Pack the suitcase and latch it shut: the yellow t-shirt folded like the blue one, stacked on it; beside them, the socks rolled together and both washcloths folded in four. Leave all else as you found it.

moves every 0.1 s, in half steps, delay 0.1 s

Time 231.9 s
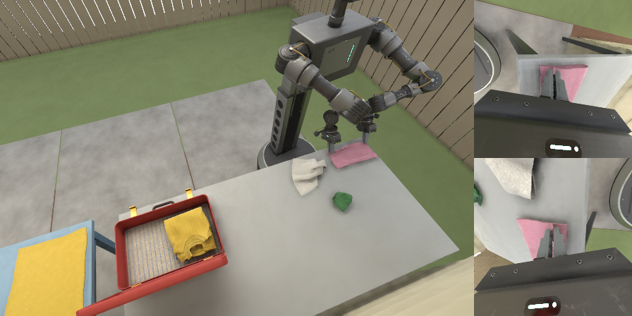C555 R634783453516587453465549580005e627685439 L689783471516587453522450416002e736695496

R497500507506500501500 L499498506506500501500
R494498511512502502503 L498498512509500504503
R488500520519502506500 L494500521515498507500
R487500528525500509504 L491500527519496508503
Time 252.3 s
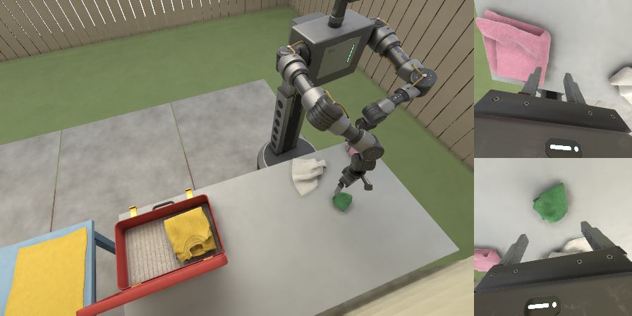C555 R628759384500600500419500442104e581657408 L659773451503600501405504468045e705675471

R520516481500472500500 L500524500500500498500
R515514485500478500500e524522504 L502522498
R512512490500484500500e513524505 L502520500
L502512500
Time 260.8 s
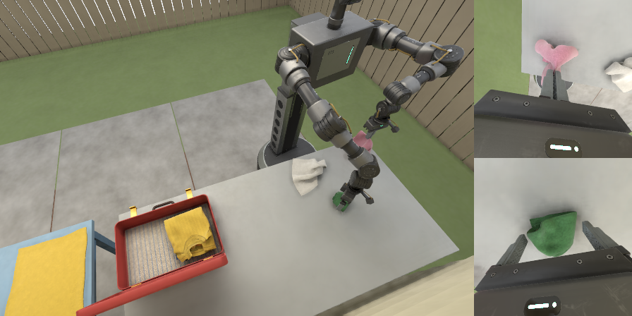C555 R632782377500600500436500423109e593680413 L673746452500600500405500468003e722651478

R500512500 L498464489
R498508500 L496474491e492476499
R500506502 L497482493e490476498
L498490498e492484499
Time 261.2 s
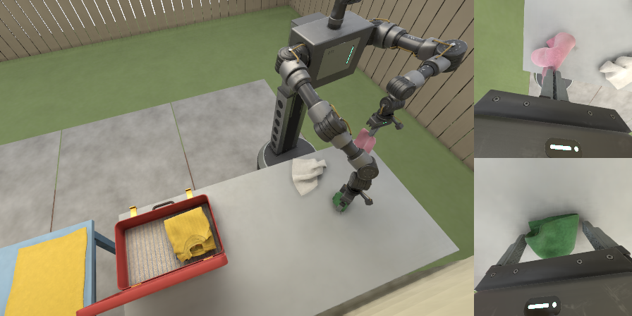C555 R632784377500600500436500423109e594682414 L673740450500600500405500468003e721647478

R500502500 Le502492502
hold
hold
hold
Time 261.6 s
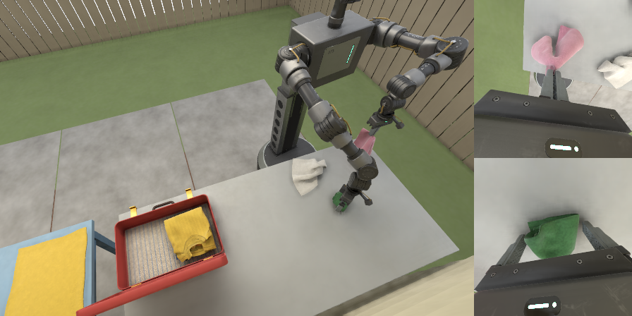C555 R632785377500600500436500423109e594682414 L673739450500600500405500468003e720644478

hold
hold
hold
hold
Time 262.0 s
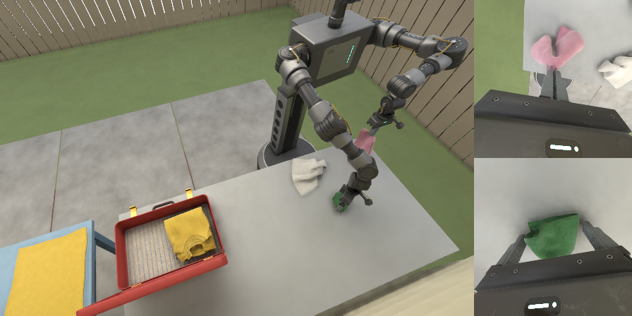C555 R632785377500600500436500423109e594682414 L673739450500600500405500468003e720644478

hold
L500500500
hold
hold
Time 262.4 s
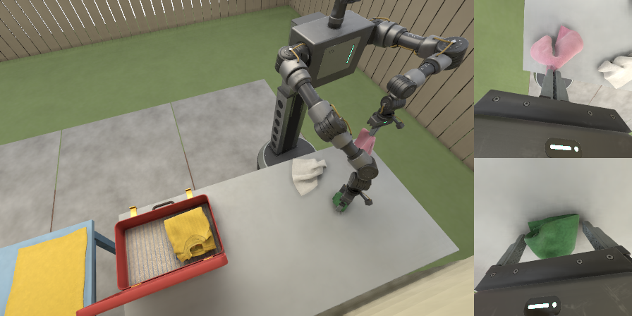C555 R632785377500600500436500423109e594682414 L673739450500600500405500468003e720644478

hold
hold
hold
hold
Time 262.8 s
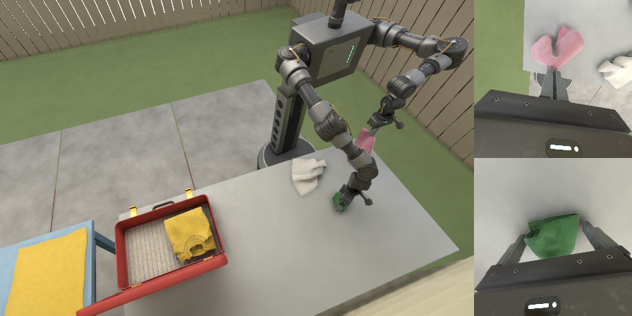C555 R632785377500600500436500423109e594682414 L673739450500600500405500468003e720644478

hold
hold
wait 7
R500492500 L501492492498500500500
R500482500 L501482484496500499500
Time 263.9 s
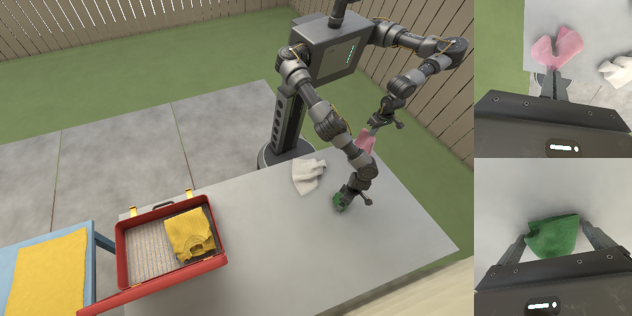C555 R632785377500600500436500423109e594682414 L673739450500600500405500468003e720644478

R500470500 L503472472494500499500
R500462502 L503464462492500499500
R500454502 L505456452491500496500
R500450500 L506452446489500496500
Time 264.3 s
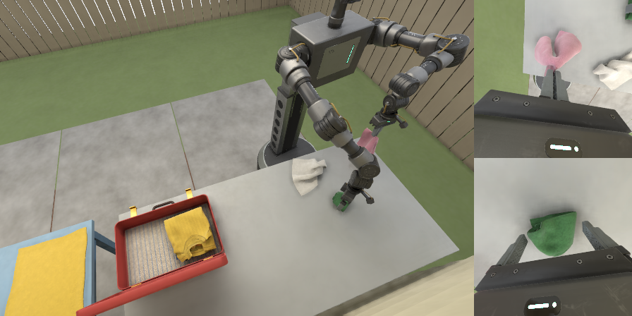C555 R632779377500600500436500423109e592676412 L673733444501600496405500468003e718639478

R500452500 L506456444487500495500
R500454502500502498500 L508464445486500497500
R500458502 L510474445489500496500
R498464500502504500495 L510482445489500496500
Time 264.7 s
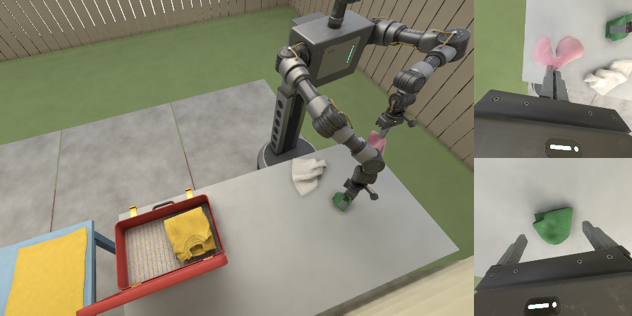C555 R632769377501600500435500424109e588669410 L675725433504599488405500468003e715635478

R502468502502514500500 L510492447491500496500
R502470502500526500491 L512498447490500498500
R501468504500532500500 L512500449492500499500
R500470508500534500486 L512498449492500499500
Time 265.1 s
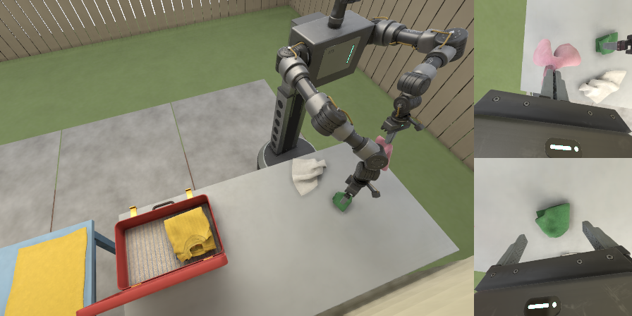C555 R632763377501600500428500430109e587666409 L677723423506598482405500468003e713635476

R502472511500534500500 L512498449494500499500
R502476511500532500495 L512498449492500499500
R502476511500532500500 L511500451492500499500
R504478513502532500495 L513500452493500497500
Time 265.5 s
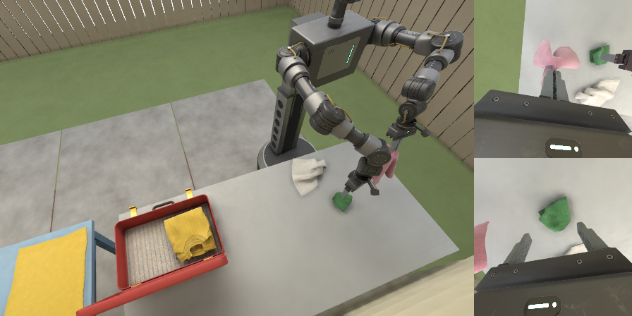C555 R633757379501600500414500449090e584663408 L679723413507597478405500468003e709637474

R503480515502532500500 L513500452494500497500
R505482517500532500497 L513500452494500499500
R503486517500530500500 L512500456492500499500
R503490515500526500500e498490498 L511500461
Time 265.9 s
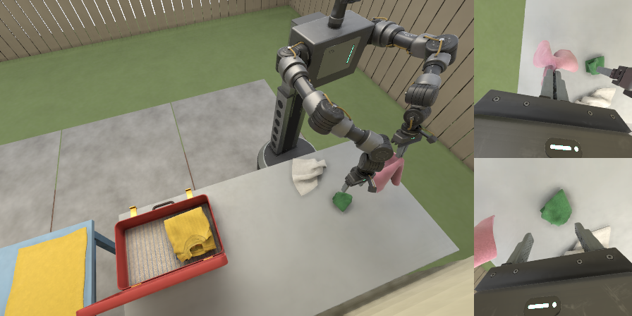C555 R633753382501600500404501472082e582662408 L682723401509596474405500468003e703639471

R502494511500520500500e500490498 L509498471494500499500
R502496509500514500500 L508498481
L504502491
R502498500500502500497
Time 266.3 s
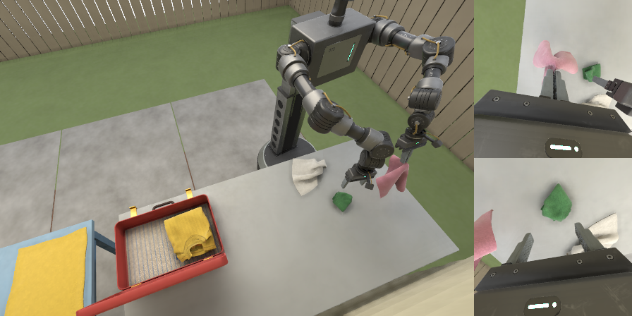C555 R634752384501600500401501485082e582660408 L684723396510595471405500468003e701640470

hold
hold
hold
hold
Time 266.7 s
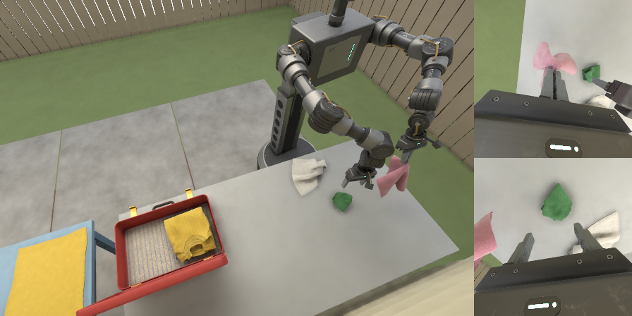C555 R634752384501600500401501485079e582660408 L684723396510595471405500468003e701640470

hold
hold
hold
hold
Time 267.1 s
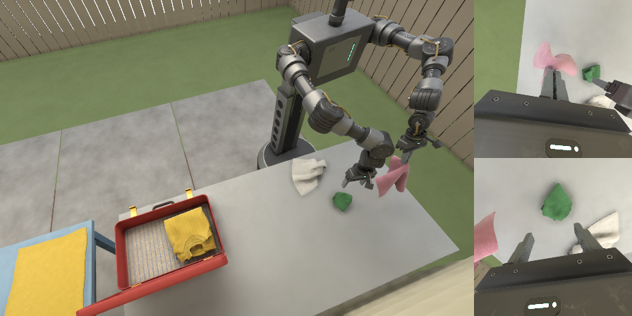C555 R634752384501600500401501485079e582660408 L684723396510595471405500468003e701640470

L499506508
L495512513
R500500502 L492522521
L491528529502498500500
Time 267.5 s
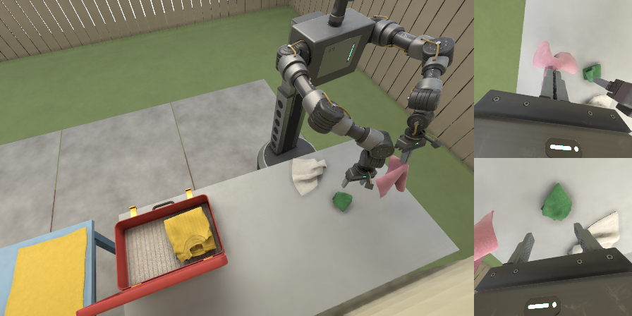C555 R634752384501600500401501485079e582660408 L684725397510595471405500468003e703641470

L487536536
L486540540504500501500
L486542542
L486542544502500502500
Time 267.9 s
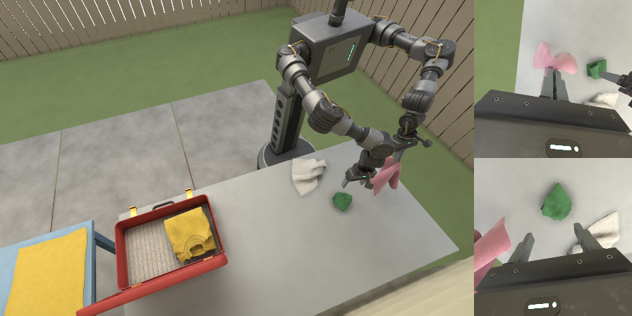C555 R634752384501600500401501485079e582660408 L681731403510596472405500467003e705643471

L486542544502500502500
L486542544504500503500
L484542544504500501500
L484542544504500501500
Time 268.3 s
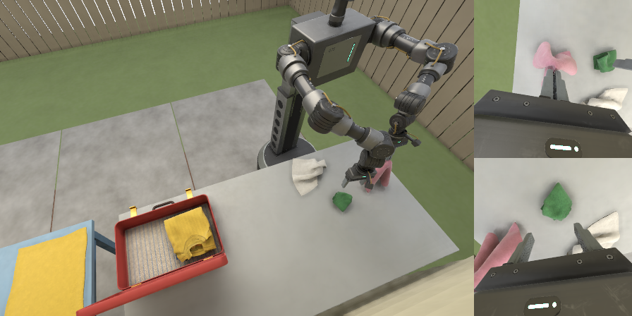C555 R634752384501600500401501485079e582660408 L678741413509596474405500468003e710649472

L486540544
L486542544504500503500
L486542542504500503500
L486544544506500501500
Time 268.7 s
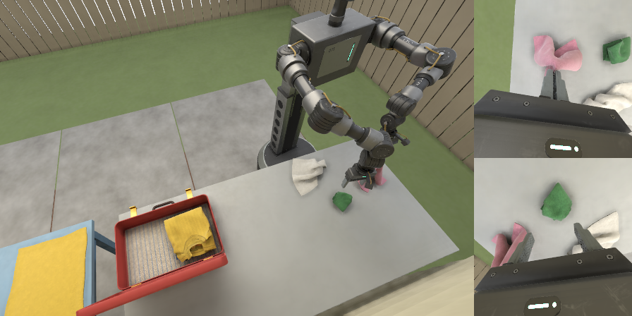C555 R634752384501600500401501485079e582660408 L675748421508597476405500468003e712653472

L486544544506500501500
L484544542506500501500e498526498
L486542542506500503500e500522500
L486542544506500503500e498524500
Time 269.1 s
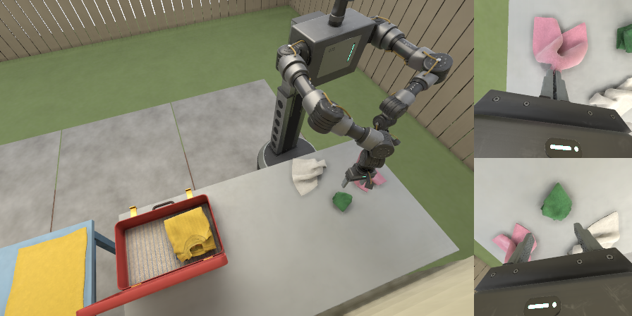C555 R634752384501600500401501485079e582660408 L672758431507598480405500467003e712660472

L485542546506500503500e504532503
L484540544506500503500
L484538544506500503500
L485538548506500501500
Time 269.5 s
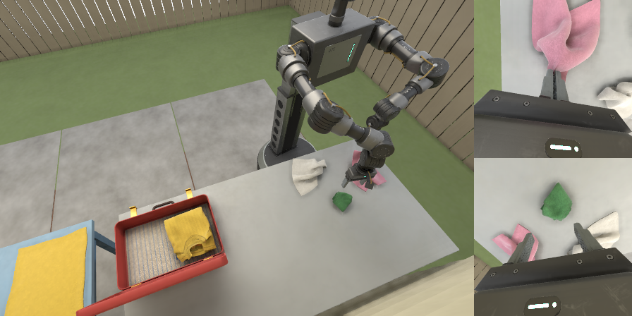C555 R634752384501600500401501485079e582660408 L669767439506598484405500467003e712666472

L485536550508500501500
L483536548507500503500
L484532544507500503500
L486528540506500503500
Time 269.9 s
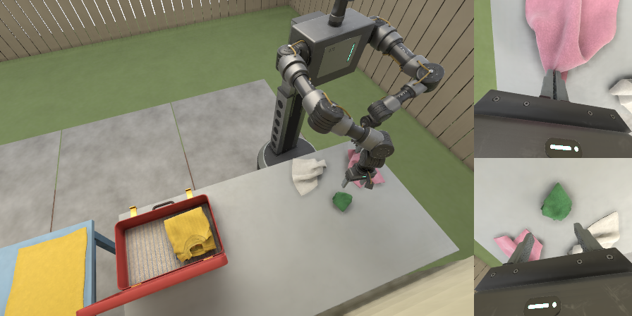C555 R634752384501600500401501485079e582660408 L666773448504599488405500467003e712671473

L490518531506500501500
L494514523
L496506511
hold
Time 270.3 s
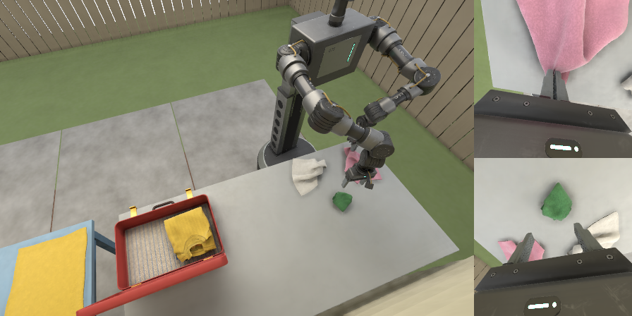C555 R634752384501600500401501485079e582660408 L664778455503600492405501467003e711676473

hold
R504500503500504500500 L500500500500500500510
R507502505500510500495 L500500500500500500513
R512506510502518502500e515500505 L500498500
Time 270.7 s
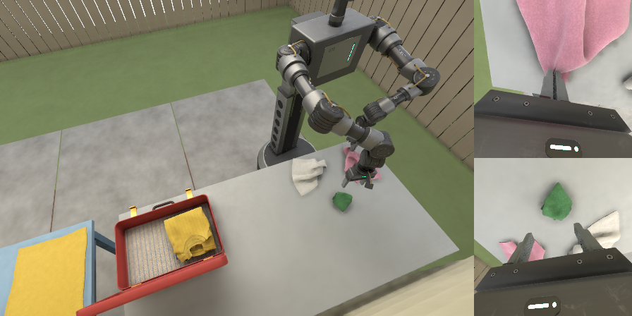C555 R635752385501600500401501488074e582661408 L664778455503600492405501467014e711676473

R515508515502526502495e519502506 L500496500500500502516e504494501
R521510520502532502500e523502508 L502494500
R525510521500534500496e523498506 L502490500500498502504
R526518525500536500500 L504490501502490502500
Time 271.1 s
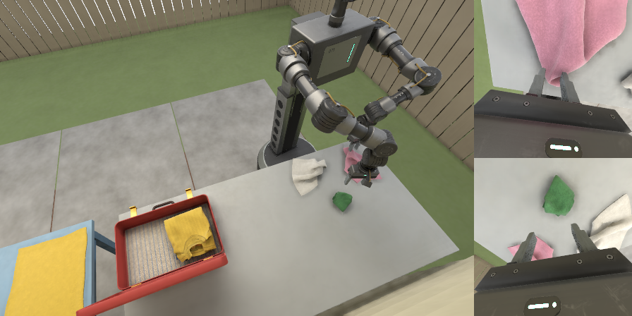C555 R638754387499600501400499506065e586661409 L664777455503600492405500467034e712674473

R532514526500536500497 L509478496500480502503
R533522531500536500500 L516476493502476502500
R535522529500536500495 L518470489502476502503
R535522529500536500500 L523466484502476502500
